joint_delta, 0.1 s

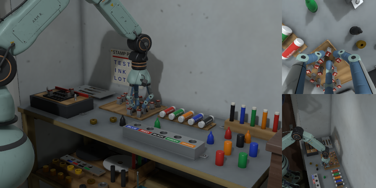R joints 8 32 96 2 43 -131, 497 -76 57, 0 0 -100, -52 86 0, 25, tips 0 -21 147, 18 10 146, -18 10 146. Torso joints 239. Base. Camera -409 -1071 517, 65 70 -29, 74 -68 1

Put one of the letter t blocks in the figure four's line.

R500500500500500495501t500501500i500500500m500500500
